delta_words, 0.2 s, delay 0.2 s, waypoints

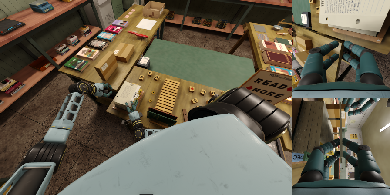R -119 619 306, -40 0 91, 0 -100 0, 0, tips 18 -7 130, 19 7 130, -19 8 130, -19 -6 131. L -274 590 402, 33 80 51, -14 57 -81, 11, tips 19 13 131, 19 -14 131, -19 -14 131, -19 14 131. Base. Head -30 60. Camera 739, 0 87 50, 100 0 0

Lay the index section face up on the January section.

R left 6 down 2 away 5 tipnear 1 cw 1 tipright 1t500525483i500461466m500460466r500539466 L right 0 tipaway 0 open 1t500500500i500500500m500500500r500500500 B500500501 E502500
